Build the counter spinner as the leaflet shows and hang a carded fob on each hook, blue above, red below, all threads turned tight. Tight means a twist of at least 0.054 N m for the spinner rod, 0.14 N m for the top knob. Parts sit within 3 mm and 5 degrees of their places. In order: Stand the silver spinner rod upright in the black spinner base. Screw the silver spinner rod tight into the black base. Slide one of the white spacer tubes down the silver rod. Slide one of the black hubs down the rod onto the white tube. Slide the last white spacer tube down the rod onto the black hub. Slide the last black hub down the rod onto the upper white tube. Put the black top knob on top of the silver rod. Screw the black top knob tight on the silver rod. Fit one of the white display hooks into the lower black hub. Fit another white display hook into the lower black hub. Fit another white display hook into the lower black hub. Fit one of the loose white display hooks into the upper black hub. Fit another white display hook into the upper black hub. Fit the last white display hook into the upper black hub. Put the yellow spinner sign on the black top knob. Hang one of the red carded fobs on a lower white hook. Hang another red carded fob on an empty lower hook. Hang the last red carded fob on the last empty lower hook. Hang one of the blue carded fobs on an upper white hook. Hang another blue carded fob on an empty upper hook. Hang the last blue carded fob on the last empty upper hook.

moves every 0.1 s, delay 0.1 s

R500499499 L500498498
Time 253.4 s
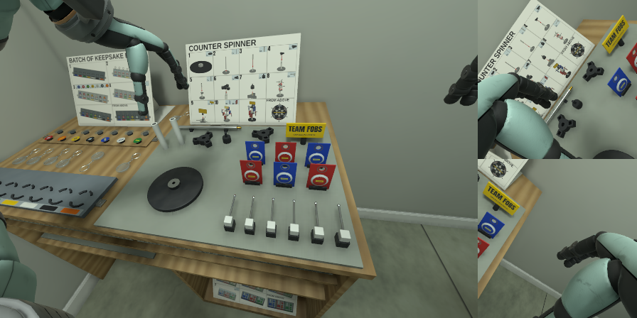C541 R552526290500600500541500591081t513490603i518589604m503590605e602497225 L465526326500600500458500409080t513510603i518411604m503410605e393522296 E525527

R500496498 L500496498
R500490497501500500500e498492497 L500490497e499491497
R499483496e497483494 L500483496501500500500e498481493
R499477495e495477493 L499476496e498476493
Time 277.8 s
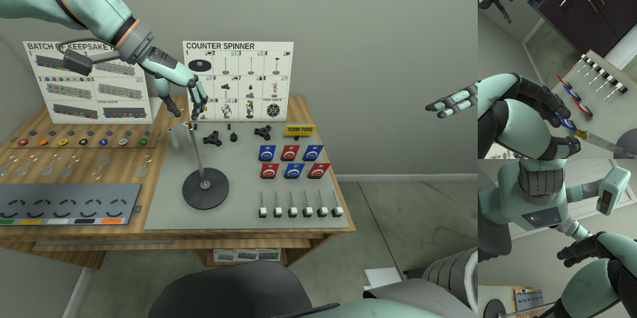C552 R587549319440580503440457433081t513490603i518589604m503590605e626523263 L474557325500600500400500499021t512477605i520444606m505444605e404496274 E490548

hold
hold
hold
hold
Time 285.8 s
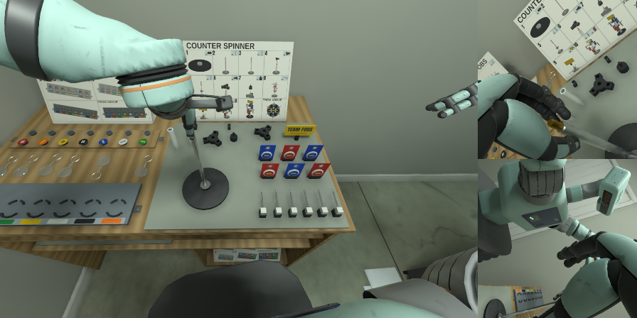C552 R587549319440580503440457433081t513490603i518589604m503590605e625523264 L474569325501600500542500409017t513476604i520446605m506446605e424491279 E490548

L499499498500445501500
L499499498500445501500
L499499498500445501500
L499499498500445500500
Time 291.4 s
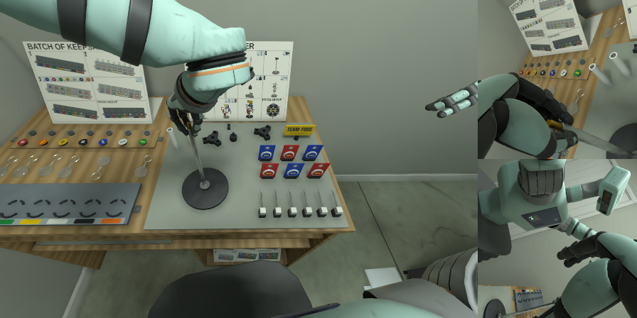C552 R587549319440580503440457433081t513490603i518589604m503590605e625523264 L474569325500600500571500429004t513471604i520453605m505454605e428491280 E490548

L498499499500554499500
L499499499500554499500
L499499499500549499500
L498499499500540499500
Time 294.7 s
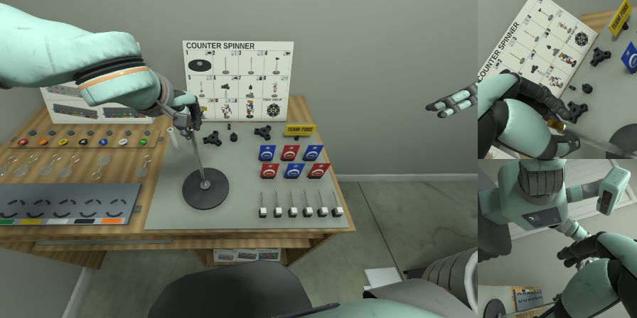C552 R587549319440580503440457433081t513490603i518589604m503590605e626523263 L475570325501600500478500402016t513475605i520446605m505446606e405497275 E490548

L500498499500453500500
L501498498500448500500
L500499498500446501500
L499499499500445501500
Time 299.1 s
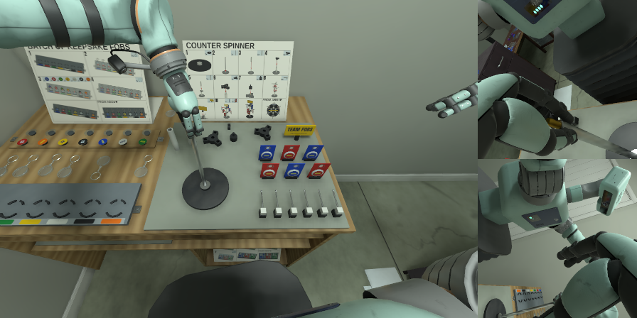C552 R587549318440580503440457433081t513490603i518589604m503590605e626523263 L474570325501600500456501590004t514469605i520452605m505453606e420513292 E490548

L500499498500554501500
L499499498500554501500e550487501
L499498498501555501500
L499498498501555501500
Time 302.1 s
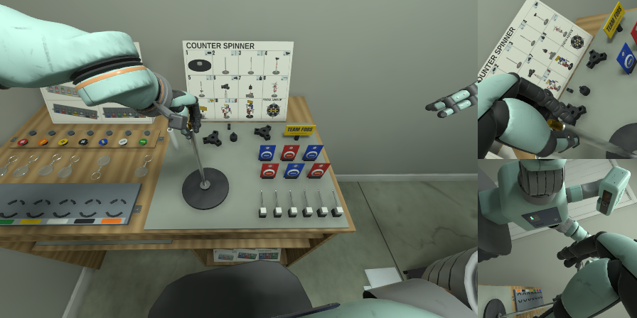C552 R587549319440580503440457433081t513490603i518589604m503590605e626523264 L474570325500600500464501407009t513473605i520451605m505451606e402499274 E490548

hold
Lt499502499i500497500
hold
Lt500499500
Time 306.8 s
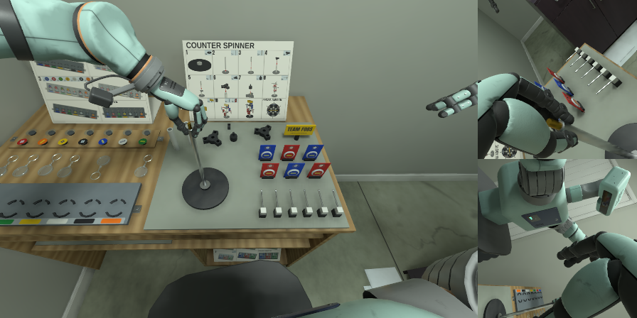C552 R587548319440580503440457433081t513490603i518589604m503590605e626523263 L475570325500600500400500499005t513470604i520453605m505454605e400506279 E490548

L499499498500521500500i499506498
L499499499500534500500
L499499499500546500500m500505498
L499498498500553500500
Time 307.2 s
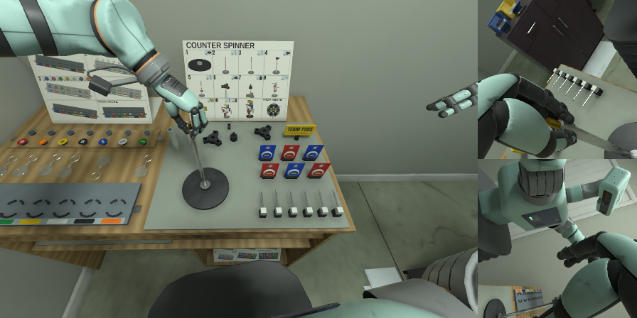C552 R587548319440580503440457433081t513490603i518589604m503590605e626523263 L474570325500600500411500546004t513469604i521453606m505453605e406512286 E490548

L499498498500555500500e545506524
L499499498500554500500
L499498498500554500500
L499498498501555501500
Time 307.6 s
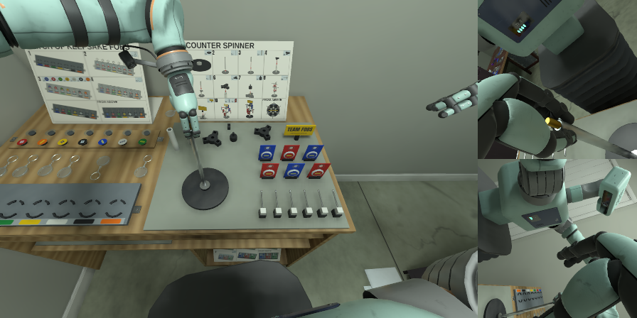C552 R587549318440580503440457433081t513490603i518589604m503590605e625522263 L474570325501600499475501597004t513469604i521453605m505453605e425513294 E490548

L499498498501555501500
L499498498501554501500
L499498498501554500500
L498498498500555500500
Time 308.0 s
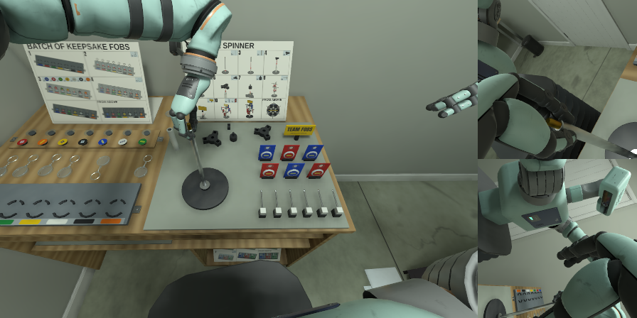C552 R587549318440580503440457433081t513490603i518589604m503590605e625522263 L474570325501600500554500584004t513469604i521453605m505453605e440507293 E490548

L498498499500555501500
L498498499501554501500
L498498499501554500500
L498498499500554500500
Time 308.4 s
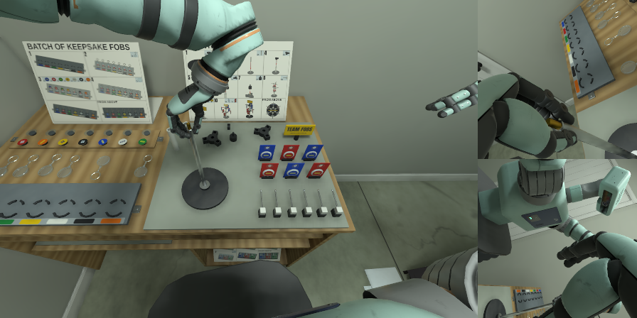C552 R587548319440580503440457433081t513490603i518589604m503590605e625523264 L474570325500600500599500516004t513470604i521453605m505454605e443498288 E490548

L498498500500554500500
L498498500500554500500
L498498499500554499500
L499498499500554499500
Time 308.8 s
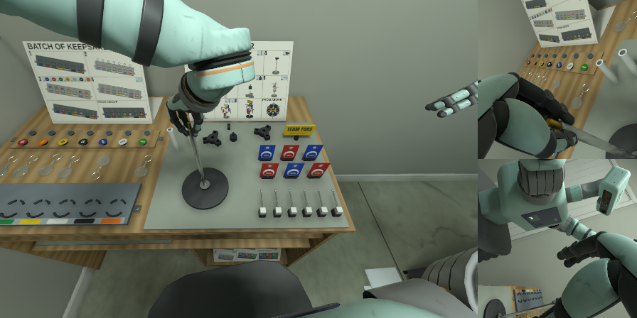C552 R587548319440580503440457433081t513490603i518589604m503590605e625523264 L474570325499600500578500437004t513471604i520454605m505454605e432492282 E490548

L499498499500554499500
L498499500500554499500
L499499500500554499500
L499498499500548499500
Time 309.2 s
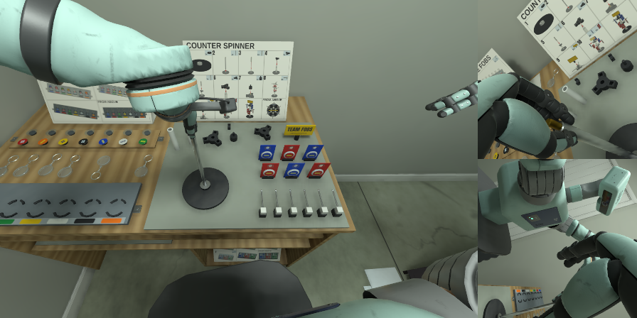C552 R587548319440580503440457433081t513490603i518589604m503590605e626523264 L475570325499600500505500400004t513471604i520454605m505454605e412495278 E490548

L498498500500539499500
L499499500499527499500
L499499500499512499500
hold
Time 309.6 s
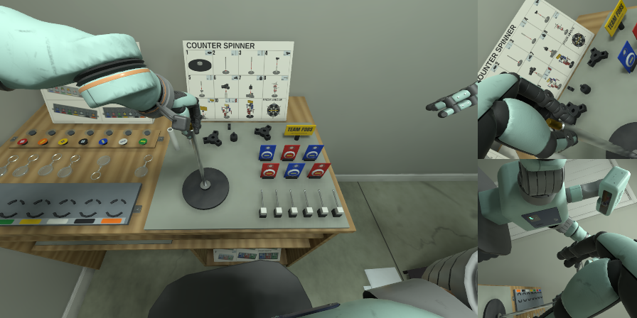C552 R587548319440580503440457433081t513490603i518589604m503590605e626523263 L475570325500600500463500407004t513471604i521454605m505454605e402500275 E490548

L499498500500499499500
hold
hold
Lt500495498i499502499m500501499
Lt500501500i500501500m500501500
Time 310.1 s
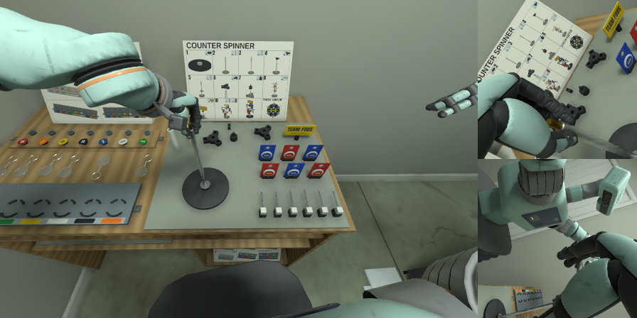C552 R587548319440580503440457433081t513490603i518589604m503590605e626523264 L475570325500600500464501407006t513472605i521453605m505454605e401500275 E490548

Li500499500m500499500
L499499499t500501500i500498500m500498500
Lt500501500i500497500m500497500
Lt500502500i500497500m500496500
Lt500504500i500494500m500493500
hold
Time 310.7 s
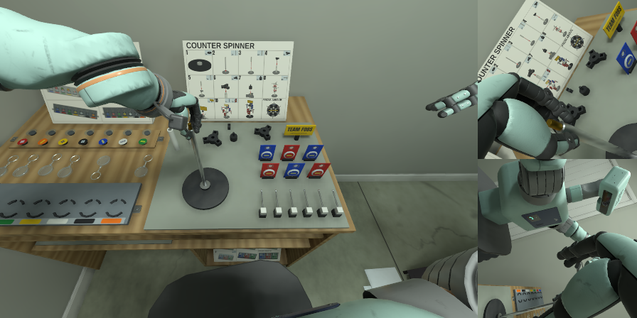C552 R587548319440580503440457433081t513490603i518589604m503590605e626523263 L475570325500600500464501407011t513474605i521450605m505451605e401500275 E490548

Lt500501500
hold
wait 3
Li499500500
L499498499500493500500
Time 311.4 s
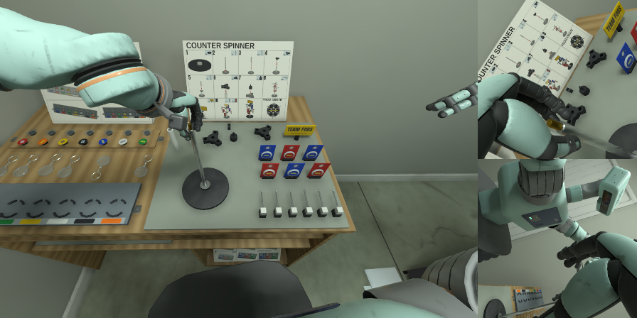C552 R587548319440580503440457433081t513490603i518589604m503590605e626523263 L475570325501600500464500407018t513476605i520446605m506446605e401500275 E490548

L499498499500479500500
L500499498500465500500
L500498498500454500500
L500498499500447501500e551483511
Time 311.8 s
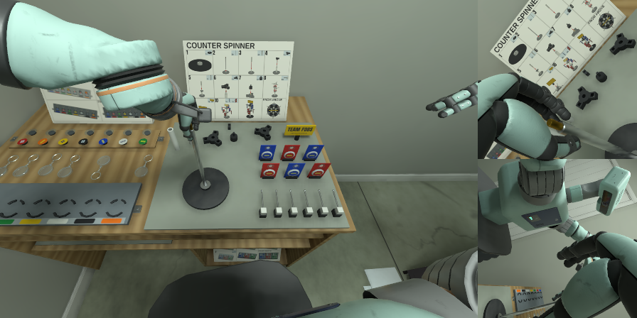C552 R587548319440580503440457433081t513490603i518589604m503590605e626523263 L475570325501600500512500401018t513476605i520446605m505446605e412495278 E490548

L500499499500445501500
L499498498501445501500
L498498498501445501500
L499499498500445501500
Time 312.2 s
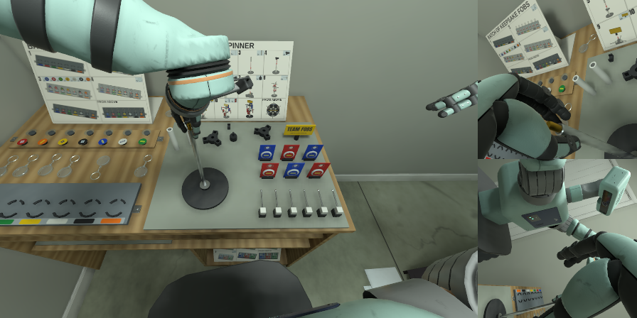C552 R587548319440580503440457433081t513490603i518589604m503590605e625523263 L474570325500600500582500442018t513476605i520446605m505446605e432492282 E490548

L499499498500445500500
L499499498500445500500
L499499499500446500500
L499499499500446500500
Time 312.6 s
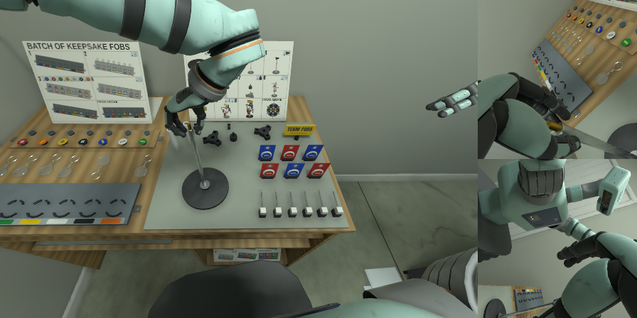C552 R587548319440580503440457433081t513490603i518589604m503590605e625522263 L474570325500600500597500523018t513476605i520446605m505446605e444498287 E490548

L499499498500446500500
L499499498499447500500
L499500498499447500500
L499500498500446500500
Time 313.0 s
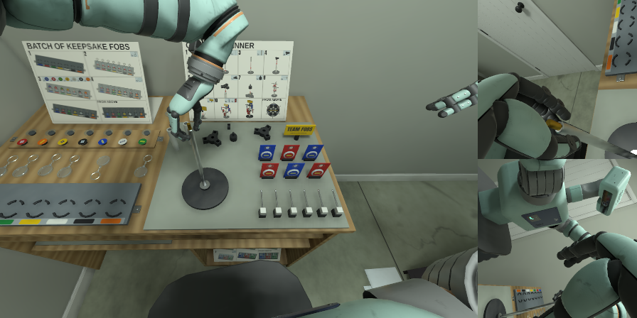C552 R587548318440580503440457433081t513490603i518589604m503590605e625522263 L474570325500600500549500587018t513476605i520446605m505446605e441507293 E490548

L498499498500446500500
L497499499500446500500
L498499498500447500500
L499499498501447499500
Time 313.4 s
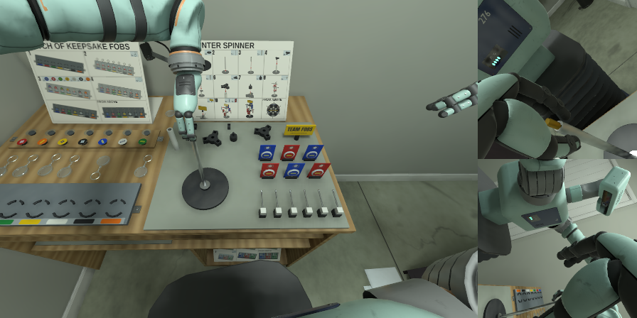C552 R587548318440580503440457433081t513490603i518589604m503590605e626522263 L474570325499600499469500595018t513476605i520446605m505446605e424513294 E490548

L499499498501446499500
L499499498501445499500
L499499498501445499500
L499498498501450499500
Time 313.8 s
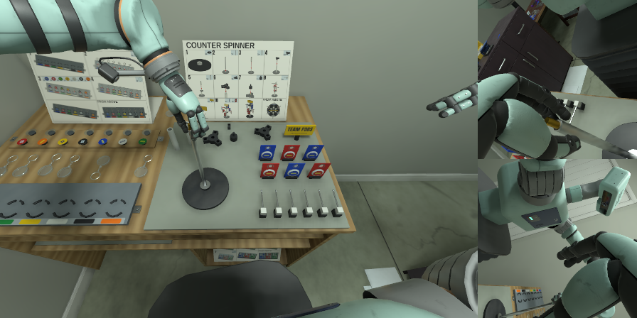C552 R587548318440580503440457433081t513490603i518589604m503590605e626522263 L474570325499600499409499541018t513476605i520446605m505446605e405513286 E490548

L500497498501459498500
L500498499501473498500e490487485
L500498499501489499500
hold
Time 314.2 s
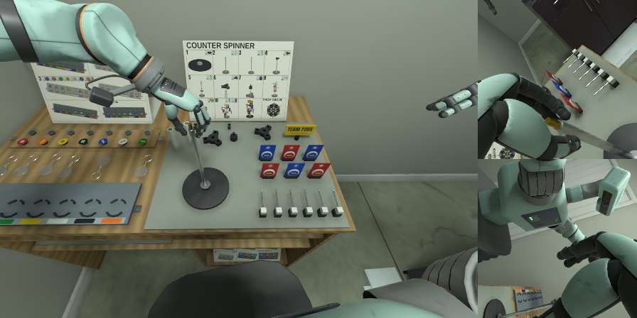C552 R587548319440580503440457433081t513490603i518589604m503590605e626523264 L475570325500600499400500499018t513476605i520446605m505446605e400508280 E490548

L499499499501500500500
hold
L499498498
Lt499494500i500505500m500505500
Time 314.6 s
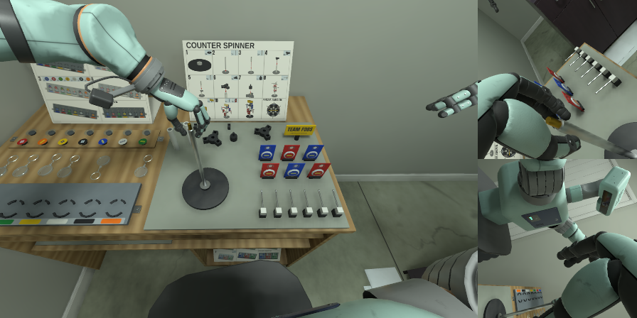C552 R587548319440580503440457433081t513490603i518589604m503590605e626523263 L474570325500600500400500499018t513476605i520446605m505446605e399508279 E490548

L500498497
L500499497501500500500i500505500m500505500
Lt500495500i500505500m500505500
Lt500499500i500505500m500505500
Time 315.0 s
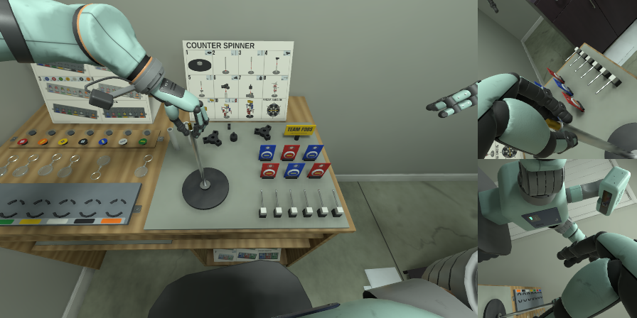C552 R587548319440580503440457433081t513490603i518589604m503590605e626523263 L475570325500600500400500499007t512471605i520451606m506451605e399507279 E490548

Li500506500m500500499
Lt501495498i500502499m500502499
Lt501490497i499502498m500503498
hold
